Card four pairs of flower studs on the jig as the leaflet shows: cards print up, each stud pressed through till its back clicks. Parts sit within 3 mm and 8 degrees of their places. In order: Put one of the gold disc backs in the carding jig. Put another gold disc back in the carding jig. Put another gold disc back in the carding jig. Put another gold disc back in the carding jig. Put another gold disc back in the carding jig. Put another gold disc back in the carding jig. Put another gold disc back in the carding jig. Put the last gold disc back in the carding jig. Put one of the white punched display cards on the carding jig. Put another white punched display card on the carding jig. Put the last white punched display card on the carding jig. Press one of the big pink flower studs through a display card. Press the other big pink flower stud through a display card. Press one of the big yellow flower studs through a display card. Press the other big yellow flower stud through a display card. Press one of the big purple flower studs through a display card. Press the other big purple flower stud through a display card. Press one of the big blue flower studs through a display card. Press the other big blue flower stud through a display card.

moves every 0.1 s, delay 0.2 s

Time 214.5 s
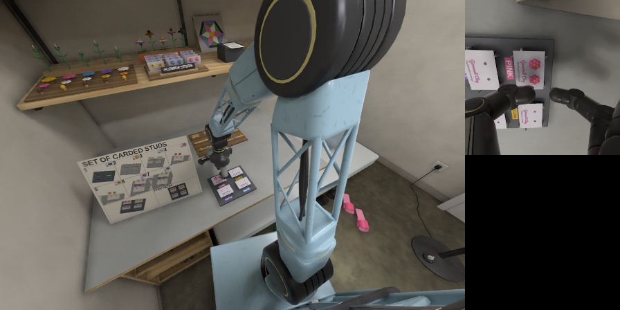C546 R483659377497600506455494589019t500478657i530624657m500520660r470622659e524506305

R490497552r500503497
R484498552500500500500r500503497
R478500550
R470501544
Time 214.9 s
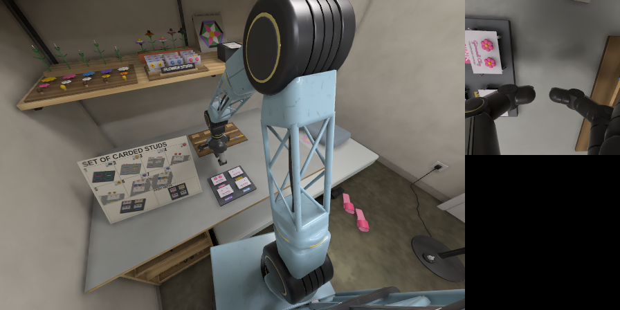C546 R478658401497600505454495589019t500478657i530624657m500520660r470622659e519513320

R464502538
R459503533
R458504528
R463505522
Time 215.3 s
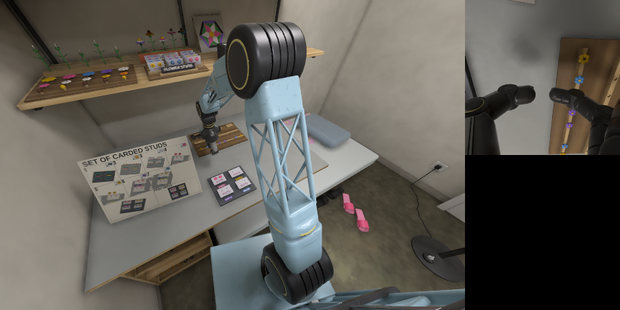C546 R464658419498600504455495589019t500478657i530624657m500520660r470622659e510522333

R471507516
R482511510
R492514505
R498512501
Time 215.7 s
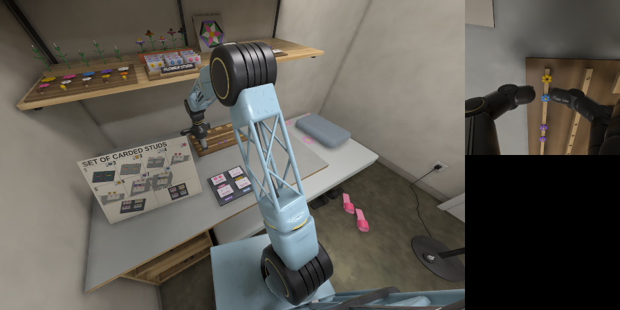C546 R451662426498600505455495589019t500478657i530624657m500520660r470622659e503529340

R499507500
hold
hold
R501500500
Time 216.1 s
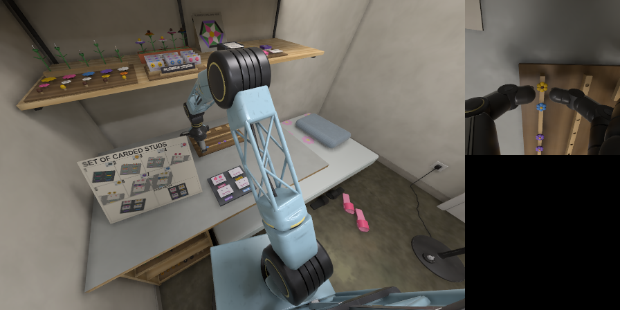C546 R450665427497600505455494589019t500478657i530624657m500520660r470622659e502531342

hold
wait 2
R500502500
R500503500
R500505501
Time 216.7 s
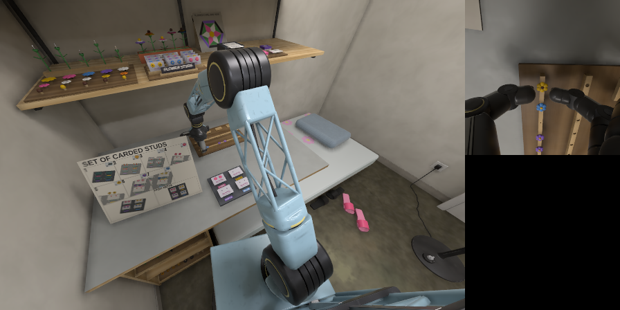C546 R450665427497600505455494589019t500478657i530624657m500520660r470622659e502531342

R500506501
R500505501
R500502500
R500500500
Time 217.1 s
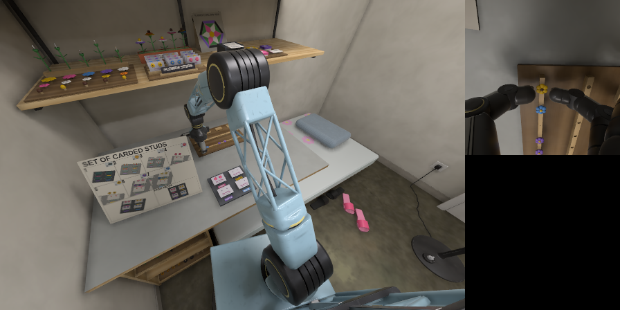C546 R450667427497600505455494589019t500478657i530624657m500520660r470622659e501532343

Rt500503500m500497500r500502498
Rt500505500m500495500
hold
Rt500504500m500495500r500503497
Rt500499500m500499500
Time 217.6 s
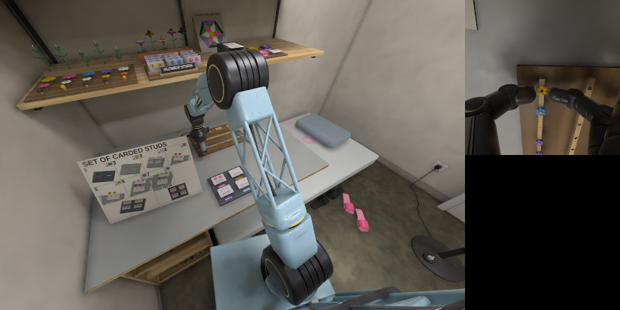C546 R450668427497600505455494589013t500480657i530624657m500517660r470621660e501532343

Rt500500499i500498502m500498498r500501499
Ri500496503m500498498r500499500
Rt500502499i500495504m500497499r500499501
hold
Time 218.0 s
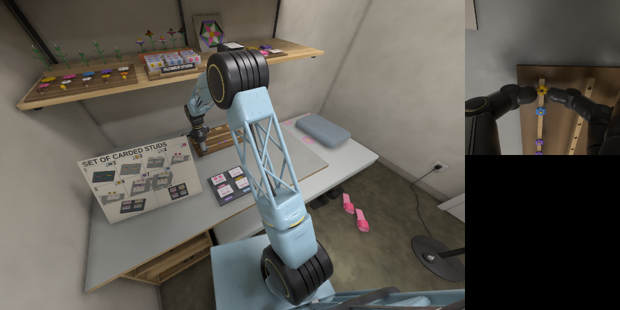C546 R450668427497600505455494589012t500480657i530622659m500516659r470619662e501532343

Ri500495504r500501499
Ri500494504
R500500500
R500498500i500497502r500498501
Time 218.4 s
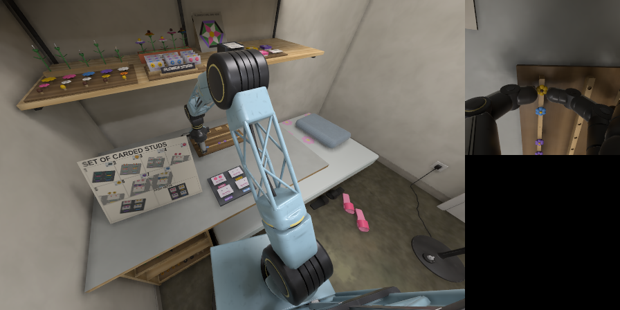C546 R450668427497600505455494589012t500481658i530617664m500516660r470618663e501532343

R500495500i500499501r500497502
R500492500
R500491500r500497502
R500491500
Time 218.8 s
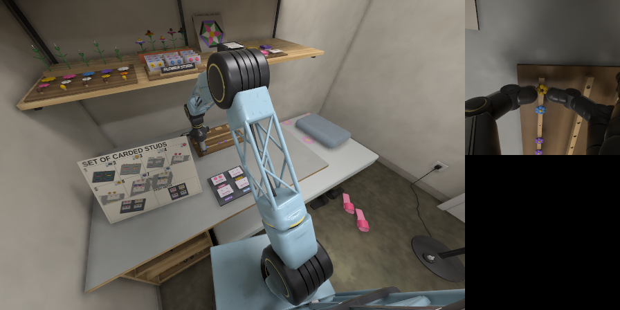C546 R450666427497600505455494589011t500481658i530614666m500516660r470616664e501532343

R500490500
R501489499
R506489496
R515490491500501500500
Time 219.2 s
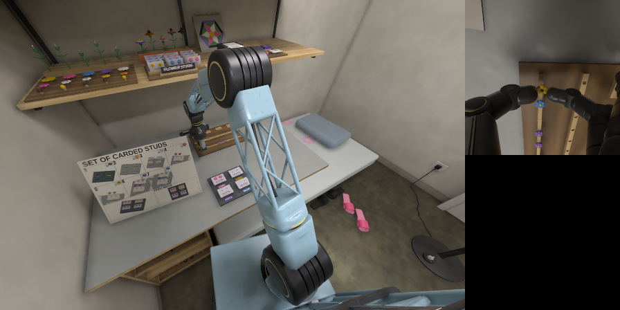C546 R450662427497600505455494589011t500481658i530613666m500516660r470613666e502530341

R525492485
R533494479
R539496475
R541496472500501500500
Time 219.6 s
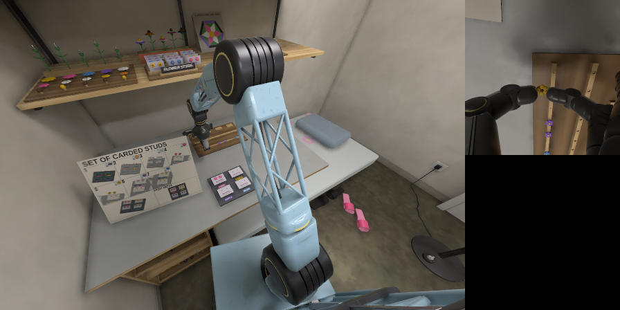C546 R458659422497600506455494589011t500481658i530613666m500516660r470613666e506525337

R540497469
R538498466
R537500465499501499500
R536501464
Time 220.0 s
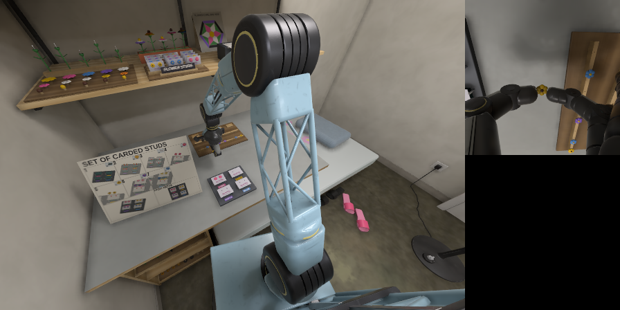C546 R475657410496600506456493590011t500481658i530613666m500516660r470613666e516516327

R534502463
R532503463
R528503467
R524504472499501499500
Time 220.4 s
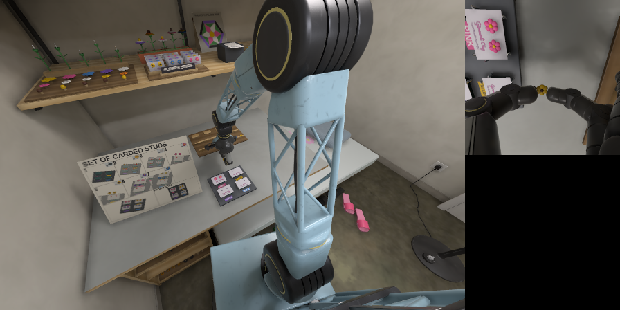C546 R490658394497600506457493590011t500481658i530613666m500516660r470613666e524509315

R518506480
R511509487
R505510494
R502508497
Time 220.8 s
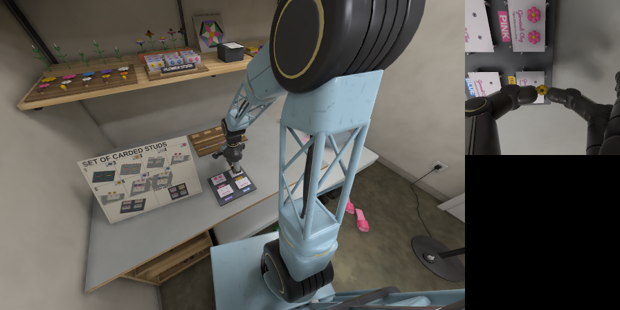C546 R499660383498600506457494590011t500481658i530613666m500516660r470613666e528506307

R501505499
R500502500
hold
hold
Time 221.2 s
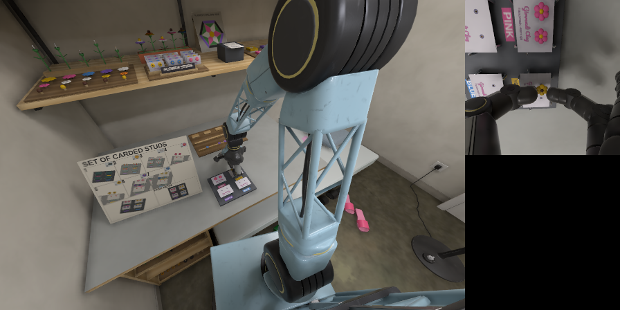C546 R500663382498600505457494590011t500481658i530613666m500516660r470613666e528506308

hold
R500500500501499500500
R500501500501498500500
R501502500500498500500
R501502500500498500500
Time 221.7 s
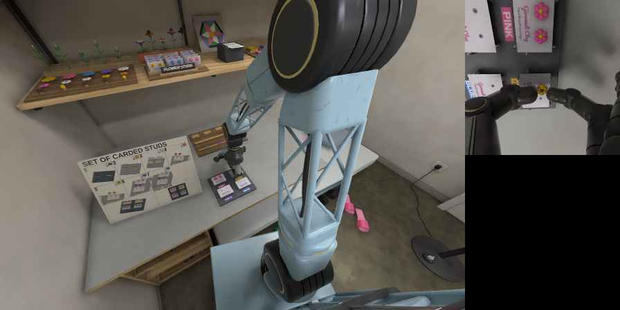C546 R500663382498600506456494590011t500481658i530613666m500516660r470613666e528506308

hold
hold
hold
hold
